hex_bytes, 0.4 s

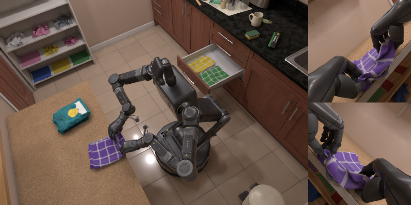R -420 1380 757, -31 88 -37, -56 -48 -68, 1, tips 17 42 122, 21 59 125, 5 57 125, -13 53 122, -27 54 110. L -346 1374 658, -47 88 -5, 87 48 9, 0, tips 17 -44 122, 21 -59 126, 4 -55 124, -12 -51 122, -28 -53 109. Base. Camera 2229, -9 80 60, 99 11 0

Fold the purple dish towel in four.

8656D680F7C9801802FFF80080080080080080080080080080080080080080080086693481D83D80D7F2FFF800800800800800800800800800800800800800800800800800800
